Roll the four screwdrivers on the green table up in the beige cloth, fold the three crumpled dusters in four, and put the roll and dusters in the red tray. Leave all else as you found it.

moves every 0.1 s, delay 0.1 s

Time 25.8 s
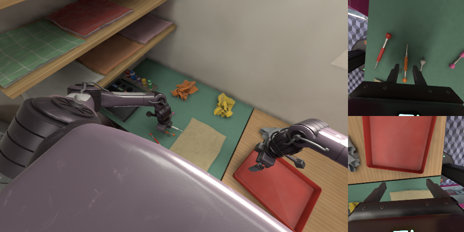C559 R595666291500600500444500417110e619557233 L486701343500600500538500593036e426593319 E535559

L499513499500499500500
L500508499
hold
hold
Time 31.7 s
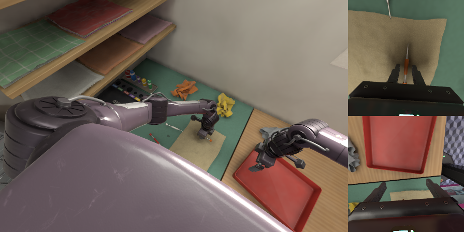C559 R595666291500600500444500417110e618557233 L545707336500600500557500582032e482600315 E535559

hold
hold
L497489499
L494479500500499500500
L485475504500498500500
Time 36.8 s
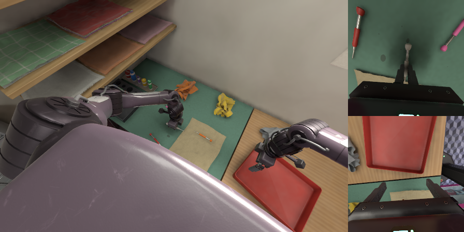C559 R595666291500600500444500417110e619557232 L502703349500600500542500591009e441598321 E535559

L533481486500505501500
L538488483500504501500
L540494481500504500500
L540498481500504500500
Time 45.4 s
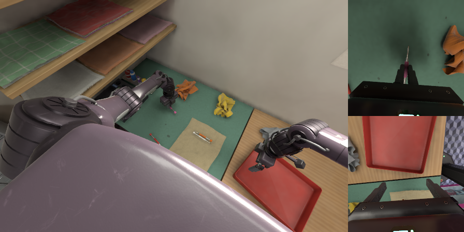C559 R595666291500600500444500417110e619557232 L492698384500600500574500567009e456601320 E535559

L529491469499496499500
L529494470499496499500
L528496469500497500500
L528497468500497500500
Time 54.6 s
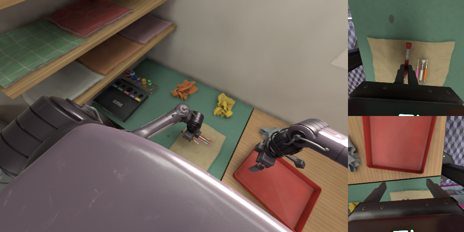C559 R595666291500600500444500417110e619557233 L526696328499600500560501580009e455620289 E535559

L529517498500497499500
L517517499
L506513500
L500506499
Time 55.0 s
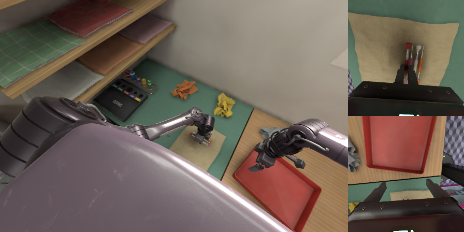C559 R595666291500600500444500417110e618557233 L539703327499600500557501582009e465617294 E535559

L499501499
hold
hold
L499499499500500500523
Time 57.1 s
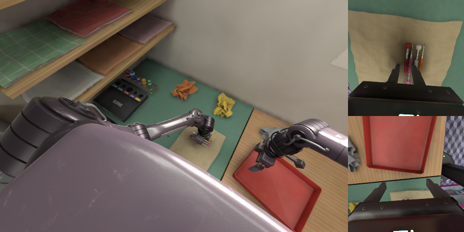C559 R595666291500600500444500417110e618557233 L539704327500600500557500582032e466617295 E535559

R495500506500500500460 L499489500500500500503
R490500513500500500460 L499478501
R484501523500500500460 L499471506
R480502532 L498467511
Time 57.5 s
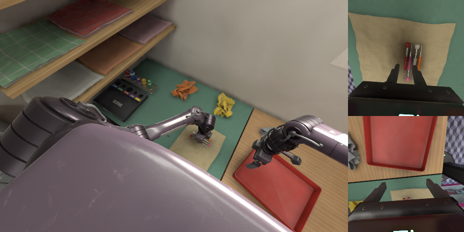C559 R592667295500600500444500417105e617557236 L539698328500600500557500582035e465618294 E535559

R478503537500500500460 L498468515
R479504538500500500460 L498471520
R479505537500500499464e470507536 L499474524
R481506537e466507535 L500477526
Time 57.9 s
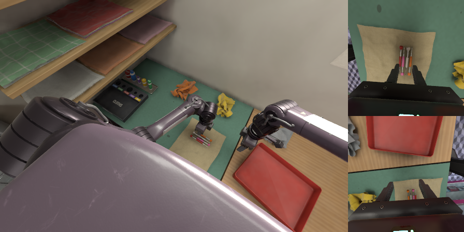C559 R583669312500600499444499417062e608561250 L539684336500600500557500582035e469618291 E535559

R482506537501500500500e464509532 L500480529
R482507537 L501483533
R483509537 L500487536
R485509535 L500490535
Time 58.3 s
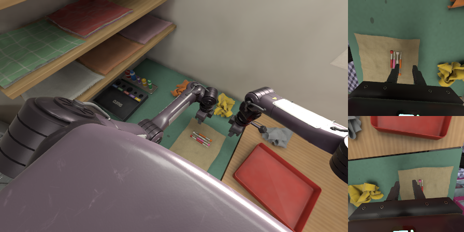C559 R575672329500600500444499417034e592565264 L539677350500600499557501582035e476614297 E535559

R489506526 L500494527
R493502515 L500497516
R498499505 L499498506
hold
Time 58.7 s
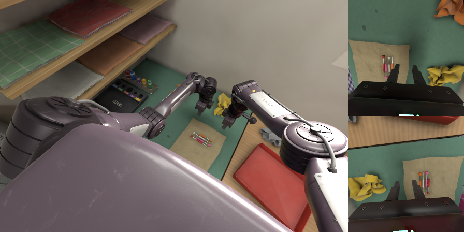C560 R571675339500600500444499417034e571571271 L539675360500600499557501582035e479608305 E535559

hold
hold
hold
hold
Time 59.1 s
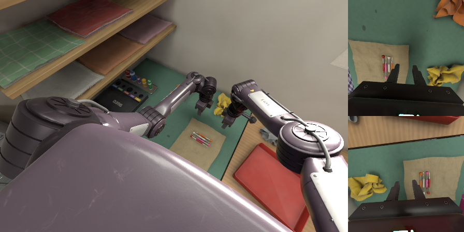C559 R571675340500600500444500417034e569571273 L539675361500600500557500582035e478608307 E535559

R499498496
R499497495
hold
hold
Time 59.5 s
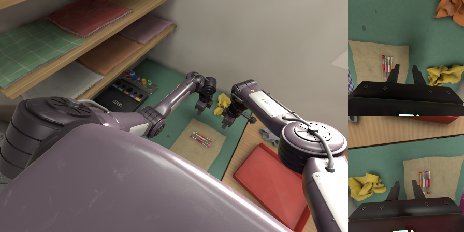C560 R571675339500600500444500417034e570571272 L539675361500600500557500582035e478608306 E535559

hold
hold
R499500496e496501501 L500501498e501502500
R499505496e497507501 L500506498e501507500
R500513496e495516501 L500514498e501513503
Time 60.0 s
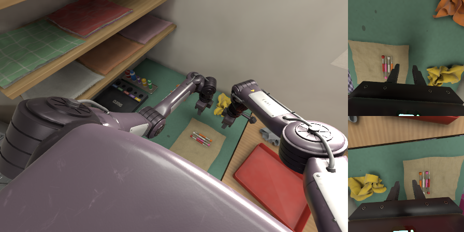C559 R571675339500600500444500417034e571571272 L539675361500600500557500582035e478609306 E535559

R500521496e491524501 L500520499e500516505
R500524497e488527501 L500524499e499517505
R500520497e491524501 L500521499e500517504
R500517497e495520501 L499517498e501517503
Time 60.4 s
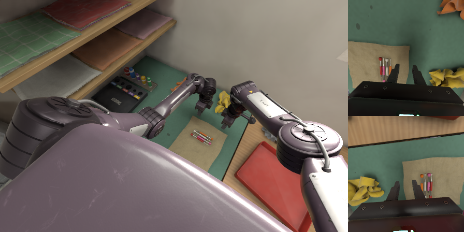C559 R571677339500600500444500417034e569572273 L539677361500600500557500582035e478608306 E535559

R500517496e495520501 L500517498e501517504
R499516496e497521501 L500517498e501517504
R500517496e497521500 L500517498e501518503
R501518496e495521501 L500517499e501517503
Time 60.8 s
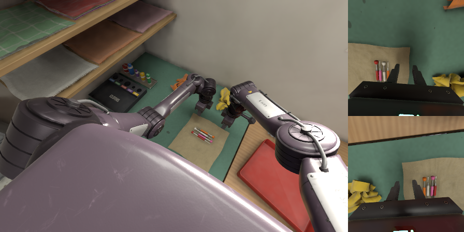C559 R571676339500600500444500417034e569571273 L539677361500600500557500582035e478608306 E535559

R500516497e497519501 L500515498e502517503
R499508497e503513500 L500509498e503515502
R500501496e503506501
hold
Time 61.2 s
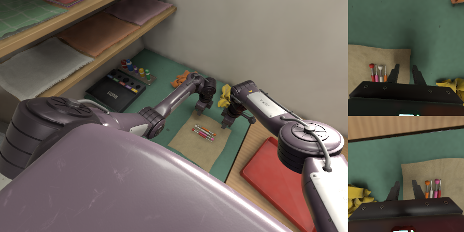C560 R571675339500600500444500417034e570570272 L539675361500600500557500582035e478608306 E535559

hold
hold
L499499499
hold
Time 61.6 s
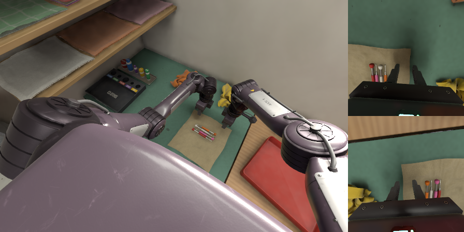C559 R571675339500600500444500417034e571570273 L540675361500600500557500582035e478608306 E535559

R500499497e491508500
Re488512500
Re488511500
hold
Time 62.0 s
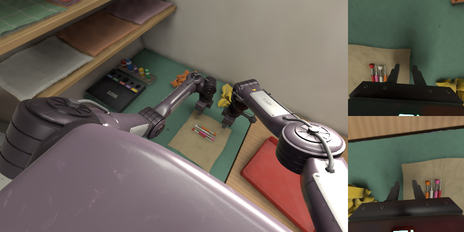C559 R571675340500600500444500417034e570572272 L539675361500600500557500582035e478608306 E535559

Re490506500
hold
hold
Re498505499
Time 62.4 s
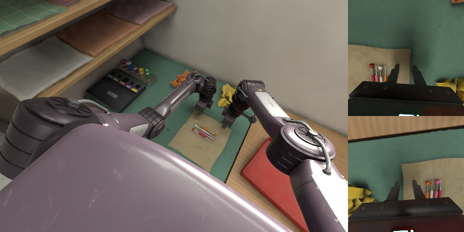C559 R571675340500600500444500417034e567575272 L539675361500600500557500582035e478608306 E535559

Re501507497
Re503507496
R500498496e504506496
Re504507496
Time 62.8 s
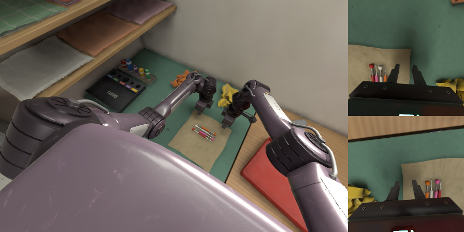C560 R571675340500600500444500417034e569577270 L539675361500600500557500582035e478608306 E535559

Re504508495
Re503510494
Re502510494
Re501511493
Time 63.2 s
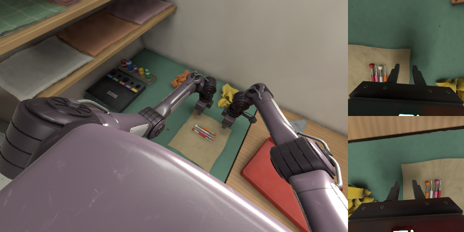C559 R571675339500600500444500417034e572582267 L539675361500600500557500582035e478608306 E535559

R499499497e499512493
Re498513493
Re497514492
Re495514492
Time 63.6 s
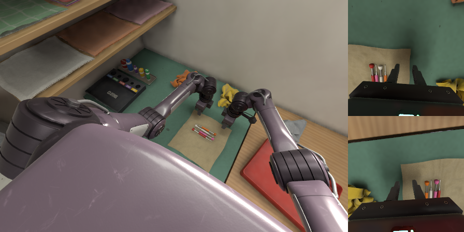C559 R571675339500600500444500417034e573588263 L539675361500600500557500582035e478608306 E535559

Re493514492
Re492514492
Re491513492
Re490513492
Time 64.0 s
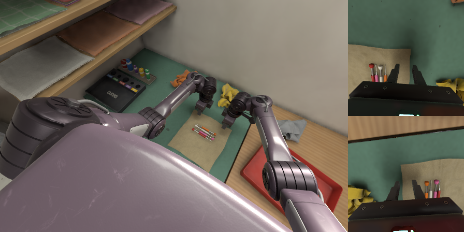C559 R571675339500600500443500418034e570595258 L539675361500600500557500582035e478608306 E535559

Re490511493
R499501499500500500500e493505497 L500501499
R500504499499500501500e497497503 L500504499499500501500
R500508499498500501500e501491509 L500507498
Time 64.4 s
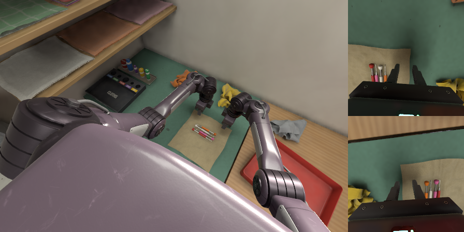C559 R571675339500600500443499418034e566601255 L540675361500600500557500582035e478608306 E535559

R500511499498500502500 L501510498498499502500
R500512499497500502500 L500512498497499502500
R500512498497500502500 L501511499497500502500
R500509497498500501500 L499509498498500502500
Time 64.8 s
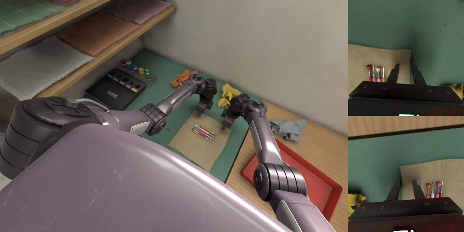C559 R571680339497600495444494418034e566596259 L540680361497600496556505583035e480606309 E535559

R499505496499500501500 L500505498499500501500
R499501497 L500502498499500500500
hold
hold
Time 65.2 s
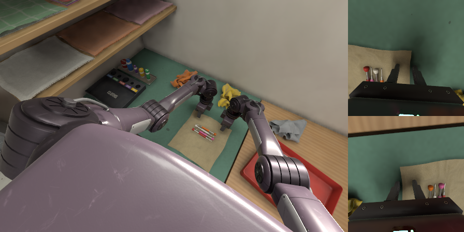C559 R571683339495600493444492418034e566593262 L540683361495600493556508583035e482604311 E535559

R499500497499500500497 L500500498500500500497
hold
hold
hold
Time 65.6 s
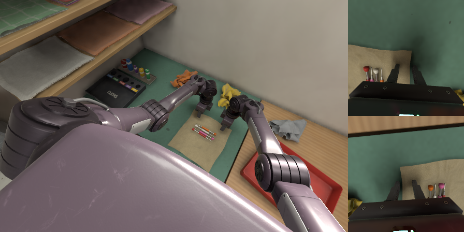C559 R571683340496600493443492418034e566592263 L540683361495600493556508583035e482604311 E535559

R499500496500500501497 L500500498500500500497
hold
R499500496500499500497 L499499498500500500497
hold
